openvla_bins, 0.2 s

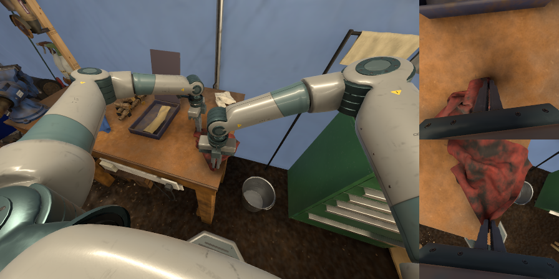R 27 111 633, 0 64 77, 99 10 -9, 8. L -58 -61 807, 3 65 76, 24 -74 63, 5. Base. Head 18 50. Camera 644, 0 -64 -77

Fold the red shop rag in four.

128 128 128 128 128 128 75 127 125 125 128 128 128 13 128 128 128 128 128
